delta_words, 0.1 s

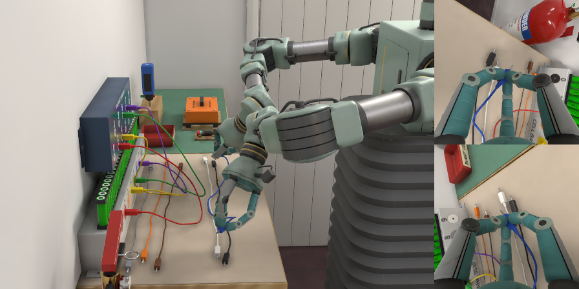R 2 576 1401, -44 73 53, 45 69 -57, 6, tips 0 -7 143, 12 5 144, -11 5 144. L 13 563 967, -41 73 -55, -42 -68 -60, 5, tips 0 7 144, 11 -5 145, -12 -5 145. Base. Camera 635, 0 37 93, 100 0 0

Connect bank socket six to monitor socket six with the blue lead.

R left 11 up 18 near 17 ccw 12 close 5t500499500i487499494m513498494 L left 21 up 43 away 45 cw 12 close 5t501500500i485502492m514503493 B500500500
